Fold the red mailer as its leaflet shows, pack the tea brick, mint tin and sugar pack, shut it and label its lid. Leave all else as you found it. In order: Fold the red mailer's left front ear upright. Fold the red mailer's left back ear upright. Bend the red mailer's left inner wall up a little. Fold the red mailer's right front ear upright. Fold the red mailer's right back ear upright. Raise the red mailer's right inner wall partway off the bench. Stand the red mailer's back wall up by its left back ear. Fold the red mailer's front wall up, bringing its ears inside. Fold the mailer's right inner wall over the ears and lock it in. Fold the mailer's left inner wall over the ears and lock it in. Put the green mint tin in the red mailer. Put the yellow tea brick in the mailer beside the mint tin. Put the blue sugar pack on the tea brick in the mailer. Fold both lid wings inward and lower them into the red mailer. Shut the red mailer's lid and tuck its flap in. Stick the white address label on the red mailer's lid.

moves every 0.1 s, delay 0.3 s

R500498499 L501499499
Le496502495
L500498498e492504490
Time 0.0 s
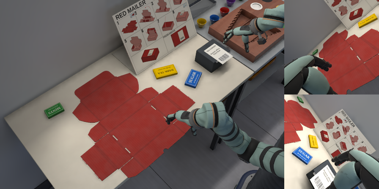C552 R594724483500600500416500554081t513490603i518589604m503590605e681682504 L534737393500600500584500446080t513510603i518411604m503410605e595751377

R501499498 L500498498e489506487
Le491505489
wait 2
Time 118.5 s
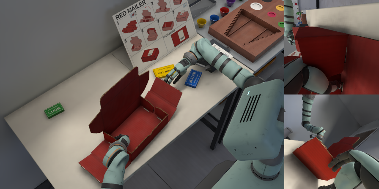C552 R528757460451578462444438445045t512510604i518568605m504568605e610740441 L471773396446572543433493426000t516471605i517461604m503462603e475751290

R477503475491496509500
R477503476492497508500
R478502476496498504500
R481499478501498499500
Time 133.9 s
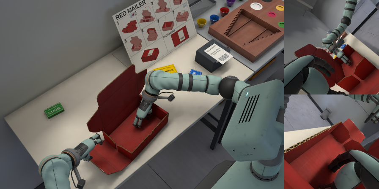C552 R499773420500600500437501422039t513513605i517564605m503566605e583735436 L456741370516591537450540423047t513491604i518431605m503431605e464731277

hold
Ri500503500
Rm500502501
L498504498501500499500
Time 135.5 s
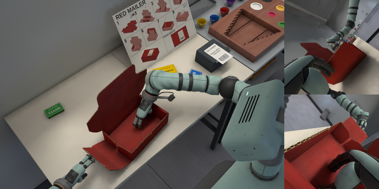C552 R499773420500600500437500422040t513513604i518565605m503566605e583735436 L450761365526579556457561434047t513491604i518431605m503431605e476749274

Ri500502500 L521499526508503494500
Ri500501501 L521502526509503493500
L520502525507502495500
Ri500500501 L518500523501502499500
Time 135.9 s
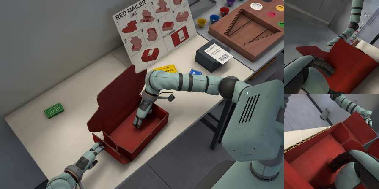C552 R499773420500600500437500422042t513513604i518568605m503566605e583735436 L459757376530574560458567438046t513491604i518432605m503431605e477752280

Rt498501500 L517497520496502504500
Ri500499500 L515494518494501506500m499500500
L513495516493501505500
Ri500499499 L510497513491500507500
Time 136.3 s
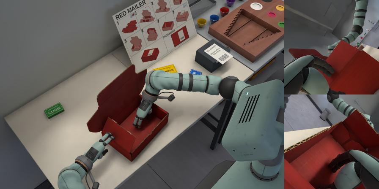C552 R499773420500600499437499422042t513513604i518568606m503566605e584735436 L467758387535569563459572444046t513491604i518432605m504431605e480756288

L506501509489498511500i500498500
Rt498502500i500498499m501502501 L504504506489498514500
Ri500498500 L502504505488498515500
L502504504489497515500
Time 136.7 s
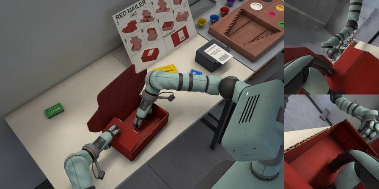C552 R499773420500600499437500423042t513512604i518567605m503565605e584735436 L472756393528580554452560436046t513491604i518432605m503431605e477753292

L503505503492496516500i500501501
Rt498502500 L503506501495497517500
L503506501495497518500
L502506500496497518500
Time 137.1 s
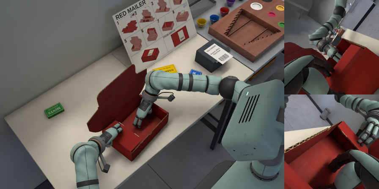C552 R499773420500600500437500423041t513512604i518566605m503565605e583735436 L472759394507591540444537425047t513491604i518430605m503431605e471747293

Rt498503500 L502507499499498518500i500502500
L502509499500498518500
L501509499500498518500e507511500
L500508498503498516500t500494500i500498499m500505500e510513497
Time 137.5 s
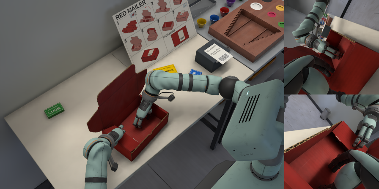C552 R499773420500600500437500423040t513513604i518566605m503566605e583735436 L472762394480592534441516421047t513491604i518430606m503431605e470744293

L499507498506499514500t500489500m500511500
L499507498508500512500t500495500i500503500m500501500
L498507497509499512500t500496500i500506500
L497506497507499509500t500495499i500509500m501501499
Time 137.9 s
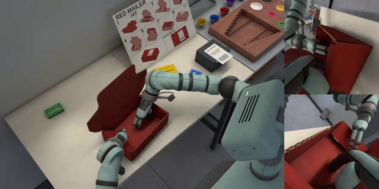C552 R499773421500600500437500423040t513513605i518566605m503566605e583735436 L472766393457583536441503420044t513488605i517430605m503433605e473749291

L498503498503500504500
Ri500499501 L498502498t500495499i500507500m500504500
Lt500495499i500508499m500504500
L499503499499500501500t500495499i500509499m500504500
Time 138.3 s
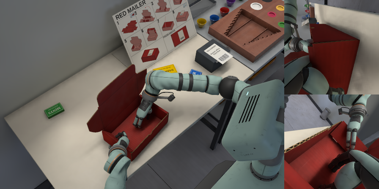C552 R499773421500600500437500423040t513513605i518566605m503566605e583735436 L471768392445571544441503420034t513481604i518433605m503435605e478754286

Ri500499500m501500501 L499506500498500502500t500494499i500510499m500504500
Rt498500500m501499501 L499508501497500502500t500494499i500510499m500504500
L500510501497500502500t500493498i500510498m500504499
Rt499499500i500498499 L500511501496500504500t501492498i500509498m500505499
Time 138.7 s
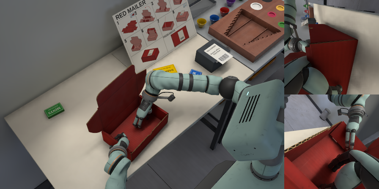C552 R499773420500600499437499423040t512515605i518567606m503567606e583735436 L471769392444571543440502420025t513476603i518437605m503439605e479755285

Rm500498500 L500511503493500507500t501491498i500509498m500505499
Rt499499500 L501511504492500509500t502489497
Rt499499500m500498501 L502510505492501509500t502490498
Ri500501500 L502509505494501508500t503488496i500505498m500502499
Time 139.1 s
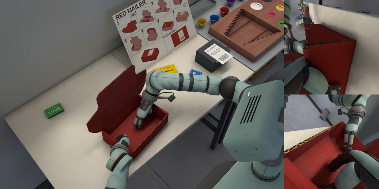C552 R499773420499600500437499423039t512515604i518565605m504567606e583735436 L471770392442572538441494420015t512473603i517446604m504444604e478754288

Rt500502500 L501509504497500505500t503488496i500505498
Ri500503501m500504502 L500508502m500502500
Rt500505500 Lt503488496i500505499m500502500
Rt501505500i500503501m500506502 L498507501502499503500t503487495i500506498
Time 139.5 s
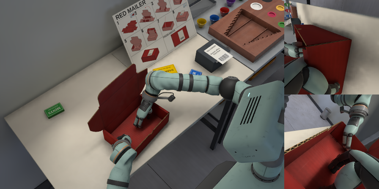C552 R499774420500600500437500423041t512509605i518563605m504562605e583735436 L471771393437571530441480422008t512470602i518450603m504447603e476752294

Ri500504501m500507501 L497506500
Rt501504500m500507501 L497505499503499502500t503486494i499507497m500501499
Rt501503500m500507501 L497503498504500501500t503485494i499508497
Ri500503500 L497503498t503485493i499509497m500502499
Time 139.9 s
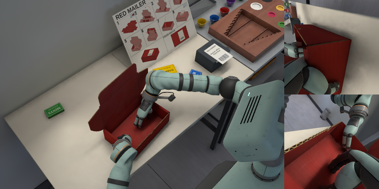C552 R499773420500600500437500422038t512513604i518564605m504562605e583735436 L472771393437571530441480422006t512468602i518450603m504449603e476752294

L497502499503500501500t503480492i500513496m500505499
Rt501500500 L498501499504501500500t503480491i500513495
Ri500501500 L498500499504501500500t503479490i500514494
Rt500499500m499501501 L499500499t504478489i499514494m500505498
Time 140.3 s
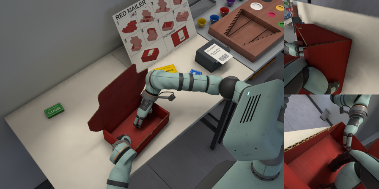C552 R499773421500600499437499422039t513515604i518567606m504568605e583735436 L471771392437571530442482421005t512468602i517450603m504450603e476753293

Rt500498500 L500500499503501501500t504477489i499515494
Rt500497501i500499500m499500501 L500500499t504476487i498515493m500506497
hold
Rt500496501m499499501 Lt503474486i498516492
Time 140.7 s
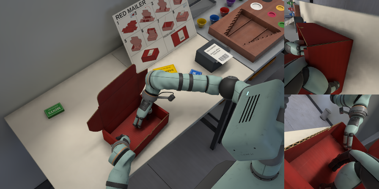C552 R499773420500600499437499422040t513516604i518568605m504568605e583735436 L470770392437571532442485420004t513468602i518451604m503451603e476753292

Ri500498500 L499500499504501499500t503476487
Rt500495500m499498501 L499500498508501497500t503478489i502514494m501505498e506506488
L498500498510501495500t503480490i503512495m501504498
Rt500494500 L498500497511502494500t502481491i502510496m501503499
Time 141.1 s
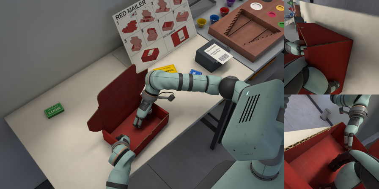C552 R499773420500600500437500422039t513516605i518567605m504568605e583735436 L471770392438571532442486420003t513467602i514451603m503451603e477753291

Rt499494500i500499500m500497501 L499502497510502496500t502481492i500509497
L500506498i500508497
Ri500499500m500496501 L500509499503503500500t502481491i500506497
L500513499t503482492i500507497
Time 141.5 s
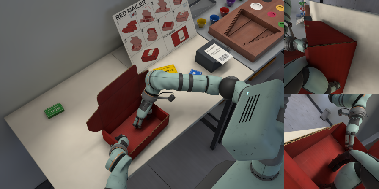C552 R499773420500600499437499422041t514514604i518566605m503568605e583735436 L470770392443572539443499418004t513469603i517453603m504451603e479755287

Rt499503500i500497500m500498500 L500514500501503502500
Rt500510499i500494499m500498499 L499513501498503505500
Rt500514499i500492499m500497499 L499512501496503507500t505483493i499507497
L500511502495502507500
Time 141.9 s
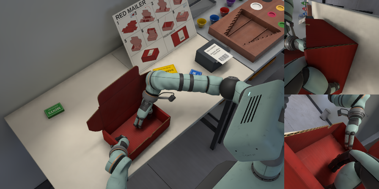C552 R499773420499600499437499422043t514510604i518565605m504565605e583735436 L471771392444573539443500418004t511469603i518453603m504451603e479755286

Rt500510499i499495499 L499511502497501506500m500503499
Rt500504499i500499500
Rt500499500i500502500m500501500
Rt500497501i500504501m500502501
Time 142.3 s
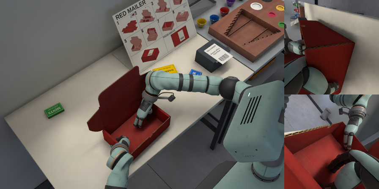C552 R499774420500600500437500422031t513518604i518560605m504563604e583735436 L471771391441573535441490420005t510468602i517451603m504451603e477753289

Rt499496501
Rt499495501i500505501 L499510502t502492497i500504498m500502499
L500510503504500501500t499500500i500501500m500501500
Rt499494501m500503501 L500510504506500499500t500501500i500499500m500499500
Ri500505501 L500509504506499499500t500501500i500498500m500498500e512512493
L500509504507499499500i500497500m500496500
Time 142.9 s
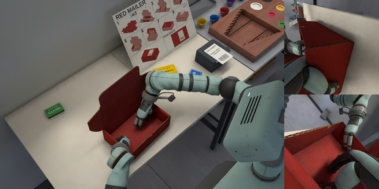C552 R499774420500600500437500422028t513520603i517559604m504562604e583735436 L471771392441572535440490420005t510469602i517451603m504451603e477753290

L500509504509500498500t501500499i500496500m500496500
L500510503509500498500t502509500i500489501m500490501
L500510503509500499500t504517501i500483502m500485502
Rt499496501 L500510503509500499500t505521501i500483502m500485502
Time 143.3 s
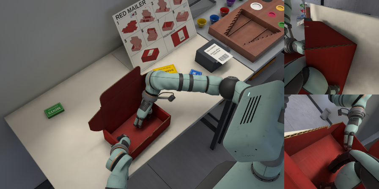C552 R499774420500600500437500422032t514518604i517562605m504564605e583735436 L472771393445573540440500420012t509474603i517449603m504448603e479755289

L500510503510500498500t505519500i501489501m500489501
R500499501500502500500 L500510503510500498500t504514499
R500488501500505501500 L500511502510500499500
R500472501500507502500 L499511502509500500500t502503500
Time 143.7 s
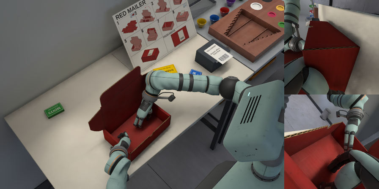C552 R499774420500600500437500422032t514518604i517562605m504564605e583735436 L473771394451573546441511420046t512491604i517432605m504433605e480756286

R500459500501510502500t500498500i500501500 L499512501508500501500t500499500
R502455500501512502500t500495500i500505500m500504500e509484511 L499509501t500496501
R505455502500512503500t500489500i500510500m500510500 L498504501504500503500t499495501
R515462507500513503500t500485500i500515500m500515500 L498499501503500504500t498494501
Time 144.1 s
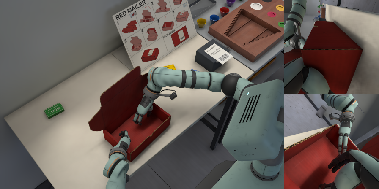C552 R499765421498600500430499428038t513515605i518565605m504565605e585733438 L473771395455572552442521421059t516502603i518430605m504430605e482757284

R529474513500513502500t500487500i500513500m500513500 L499494500503500505500t498494500
R539482516500512502500 L501485500501498502500t498494500
R543486516500511502500 L502474500499494496500t499495500
R544488517500511502500 L502466500498491492500t499497500e497498517
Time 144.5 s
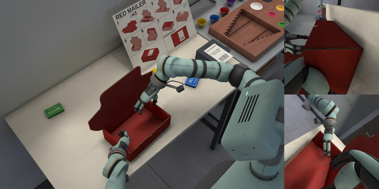C552 R504748423494600502418497443061t513503605i518577606m504576605e592726444 L472770395454572552442520421054t514497604i518430605m504430605e482757284

R543489517500511502500t500499500 L501462500496489490500t500499500e493495523
R539490516500511502500 L496464497495487489500
R532492514500509501500 L490472491495487489500
R521495509500506500500 L483481483495488489500
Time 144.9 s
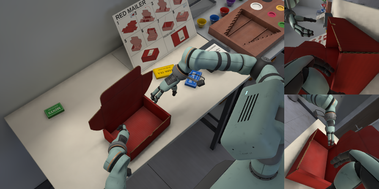C552 R522742431491599504409493459072t513497605i518582605m504582605e612722449 L473759395454576546452522415049t513491604i518430605m504430605e481757287

R509498503 L477490475495488489500
R502499499500500500500 L474496471494488488500
L472498470494488488500e492489481
L472498470494487489500
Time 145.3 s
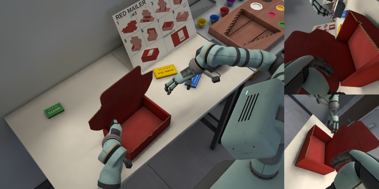C552 R534739437489599505405491470072t512497605i518582605m504582605e629718449 L467748389461587531473522406049t513491604i518430605m504429605e475751292

L473497471494487489500
L473497473495488489500
L470498475495488489500
L467499480494487489500t500506500i500495500m500495500e493486495
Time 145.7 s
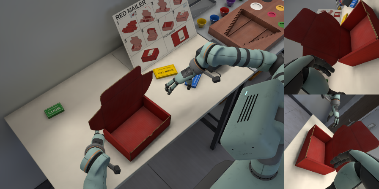C552 R534739437489599505405491470072t512497605i518582605m504582605e630717449 L456748376473595517496517401049t513491604i518430605m504429605e471746283

L465500486494487489500t500508500i500493500m500493500e492487503
L466500492495488490500t500507500e491487508
L468501496496490491500
L476500498497493494500
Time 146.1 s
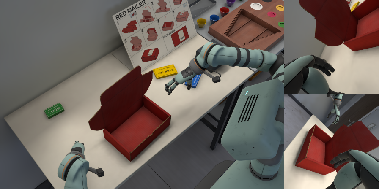C552 R534739437489599505405491470072t512497605i518582605m504582605e630717449 L442747365488599506517508402054t513494604i518427606m504427606e468739277

L490499499
R501499499 L499499500499499500500
L502499499
hold
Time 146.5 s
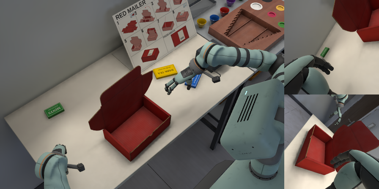C552 R533739437489599505405491470072t512497605i518582605m504582605e630717449 L430748363501600500530500405063t513499604i518423605m504423605e464734280

hold
hold
R502499500
R503499500 L501499499
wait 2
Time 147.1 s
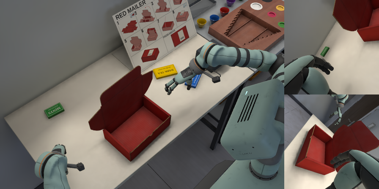C552 R534739437489599505405491470072t512497605i518582605m504582605e630717449 L431748363500600499530499405063t513499604i518423605m504423605e464733280

hold
B503500498
B514502493
B528504485
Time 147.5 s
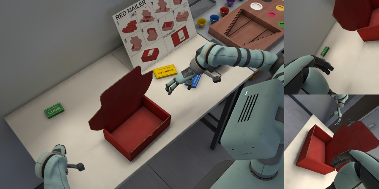C552 R534739437489599505405491470072t512497605i518582605m504582605e630717449 L431748363500600499530499405063t513499604i518423605m504423605e464733280

B540505479
B547505476
B546505476
B539505479
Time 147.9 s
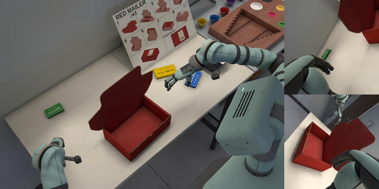C552 R532738443489599506404491473072t513497605i518582605m504582605e628718451 L426747372500600500527500404063t513499604i518423605m504423605e458733287

B526503486
B511501494
hold
hold
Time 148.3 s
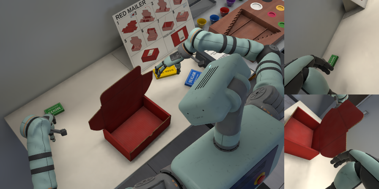C552 R524740460490599506403492479072t513497605i518582605m504582605e622717461 L413749397501600499521499402063t513499604i518423605m504423605e441733308

R500499500
hold
hold
hold
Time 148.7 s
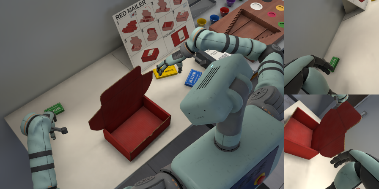C552 R526738459489599507403491480072t513497605i518582605m504582605e622717462 L415747397500600500520500402063t513499604i518423605m504423605e439733311

hold
hold
hold
L499499511500497500500
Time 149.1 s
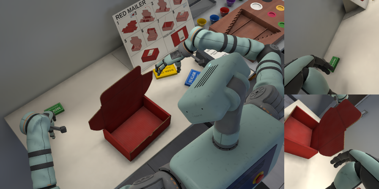C552 R524739460490599506402491480072t513497605i518582605m504582605e621717462 L414749398500600499520499402063t513499604i518423605m504423605e439733312

L496499523500493500500
L491498532500490500500
L487498538501488501500
L485499540501487501500
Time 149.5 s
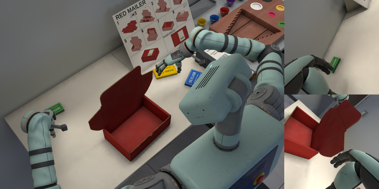C552 R525739460490599506402491480072t513497605i518582605m504582605e621717462 L413748401500600499523499403063t513499604i518423605m504423605e438733313

L484499541501487501500
L483500541501487501500
L483504539501487501500
L487516532501489501500
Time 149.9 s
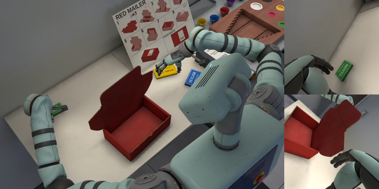C552 R525739460490599506402491480072t513497605i518582605m504582605e621717462 L407749418501600499541499409063t513499604i518423605m504423605e438731329

L491527523501492502500
L495529511
L499525502
L501514498
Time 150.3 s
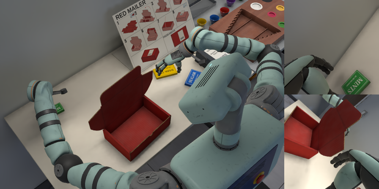C552 R525739460490599506402491480072t513497605i518582605m504582605e621717462 L400754433501600500556499417064t513499604i518423605m504423605e442726347

L501503498
hold
hold
L505508499500499499500
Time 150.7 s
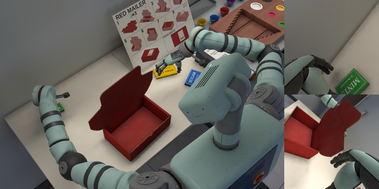C552 R525739460490599506402491480072t513497605i518582605m504582605e622717462 L399763435500600500557500418064t513499604i518423605m504423605e445729350

L509518498
L507522498
L504520499
L502512499
L501503499
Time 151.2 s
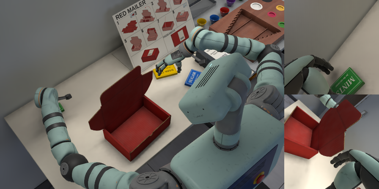C552 R525739460490599506402491480072t513497605i518582605m504582605e622717462 L401768435500600500558500419064t513499604i518423605m504423605e445731350

hold
Lt500496500i500502500m500503500
Lt500494500i500505500m500505500
Lt500494500
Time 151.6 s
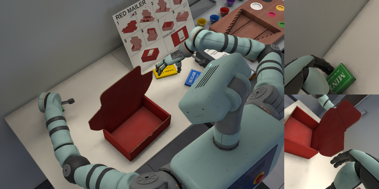C552 R525739460490599506402491480072t513497605i518582605m504582605e622717462 L401774435501600500558500419064t513499604i518423605m504423605e447734350

Lt500494500i500505500m500505500
Lt500495500i500505500m500505500
Lt500495500i500505500m500505500
Lt500495500i500505500m500505500
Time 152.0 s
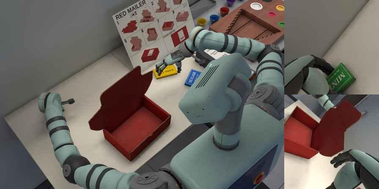C552 R525739460490599506402491480072t513497605i518582605m504582605e622717462 L401774435500600500558500419054t513494604i518427605m504427605e447734350

Lt500496500i500505500m500505500
Lt499500500i500505500m500505500
Lt500498500i500501500m500501500
Lt500492499i500503499m500501499
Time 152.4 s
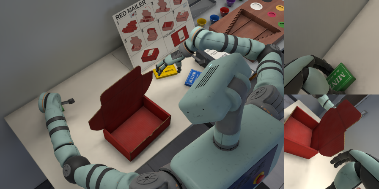C552 R525739460490599506402491480072t513497605i518582605m504582605e622717462 L401774435500600500558500419044t513489604i518433605m504432606e447734350

Lt501486498i500505499m500502499
L501496498i499507499m500503499
L501487498t501487498i499508499m500505499
L501478499i499509499m500506499
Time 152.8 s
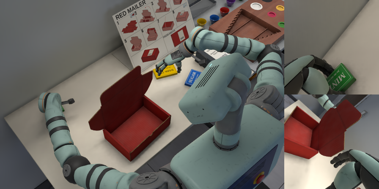C552 R525739460490599506402491480072t513497605i518582605m504582605e622717462 L401774435500600500558500419042t513489604i518434605m504433605e447734350

L500473499i500509499
L500474499
L501484499
L501493499
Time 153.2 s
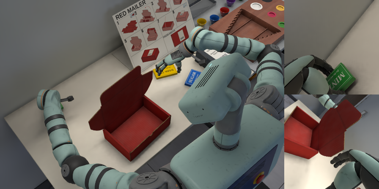C552 R525739460490599506402491480072t513497605i518582605m504582605e622717462 L401768435500600500558500419041t513487604i517434605m504434605e446732349

hold
hold
hold
hold
